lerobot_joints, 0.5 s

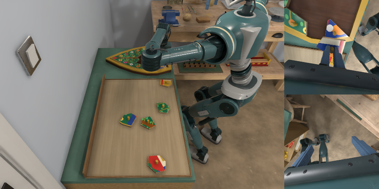R joints -13 122 31 114 -56 91 -144, 356 -323 290, 0 0 -100, 0 -100 0, 110. L joints 88 65 -89 130 -91 90 15, 345 241 107, 0 1 -100, -76 -66 0, 11. Torso joints 305. Base. Camera -256 1040 801, 49 -51 -71, -73 -69 0
{"right_j1.pos": -12.7, "right_j2.pos": 121.8, "right_j3.pos": 30.9, "right_j4.pos": 114.0, "right_j5.pos": -55.6, "right_j6.pos": 90.5, "right_j7.pos": -143.6, "right_grip.pos": 100, "left_j1.pos": 87.7, "left_j2.pos": 65.3, "left_j3.pos": -88.5, "left_j4.pos": 129.8, "left_j5.pos": -91.4, "left_j6.pos": 90.4, "left_j7.pos": 15.5, "left_grip.pos": 10, "t1.pos": 305.1, "forward.pos": 0.0, "left.pos": 0.0, "turn_left.pos": 0.0}

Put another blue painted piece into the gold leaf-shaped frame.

{"right_j1.pos": -12.8, "right_j2.pos": 121.5, "right_j3.pos": 30.7, "right_j4.pos": 114.3, "right_j5.pos": -55.9, "right_j6.pos": 90.2, "right_j7.pos": -143.5, "right_grip.pos": 100, "left_j1.pos": 82.5, "left_j2.pos": 48.4, "left_j3.pos": -90.7, "left_j4.pos": 120.5, "left_j5.pos": -97.9, "left_j6.pos": 86.8, "left_j7.pos": 22.0, "left_grip.pos": 0, "t1.pos": 308.0, "forward.pos": -0.1, "left.pos": 0.0, "turn_left.pos": 0.0}
